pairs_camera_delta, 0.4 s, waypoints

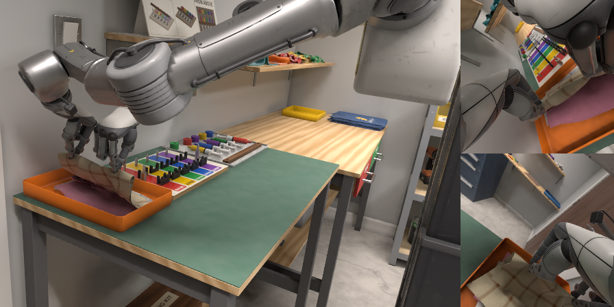R -271 35 881, -26 94 23, -43 10 -90, 0, tips 15 31 134, 20 43 131, 7 49 68, -11 47 60. L -387 -2 960, -30 88 37, -45 22 -87, 0, tips 17 -41 135, 18 -55 135, 7 -48 68, -11 -46 60. Base. Camera 434, 11 -95 -29

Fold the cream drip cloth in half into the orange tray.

R: position x=+17 y=-10 z=+22 rotation rx=+2.0 ry=+0.2 rz=-1.5 thumb thumb_x=+3 thumb_y=+29 thumb_z=-11 index index_x=+3 index_y=-17 index_z=-10 middle middle_x=+0 middle_y=-1 middle_z=+1 ring ring_x=+0 ring_y=+0 ring_z=+0 | L: position x=+21 y=-13 z=+27 rotation rx=+0.1 ry=+0.0 rz=+0.0 grip=+1 thumb thumb_x=+4 thumb_y=-30 thumb_z=-13 index index_x=+6 index_y=+30 index_z=-16 middle middle_x=+0 middle_y=+0 middle_z=+0 ring ring_x=+0 ring_y=+1 ring_z=+1 | base forward=+0 left=+0 turn_left=+0.0
